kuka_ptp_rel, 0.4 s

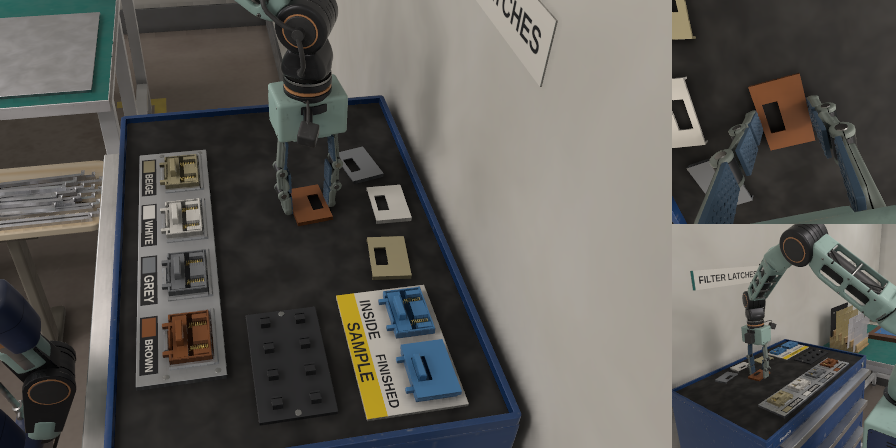R joints -22 46 -36 89 31 55 60, 583 -18 24, 0 0 -100, -99 -12 0, 52. Torso joints 434. Camera 454 -837 716, 15 73 -67, 98 -18 2

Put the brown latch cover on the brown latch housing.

PTP_REL {A1 1.52, A2 -2.02, A3 1.23, A4 0.53, A5 -2.38, A6 0.83, A7 -7.10}
GRIP(49.5)
